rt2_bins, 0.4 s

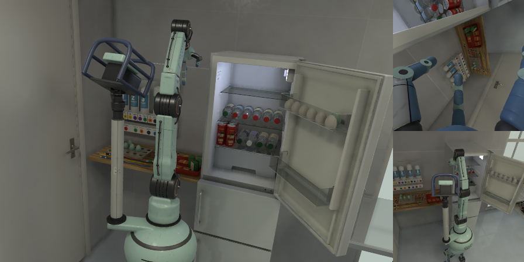R 311 -40 764, 66 -9 -75, -31 87 -38, 100, tips 0 -55 147, 97 56 127, -7 4 146. Base. Camera -1196 -183 925, 95 5 -31, 7 -99 7

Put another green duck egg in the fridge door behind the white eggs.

0 128 128 128 128 128 128 74 128 128 128 128 128 128 128 128 128 192 179 138
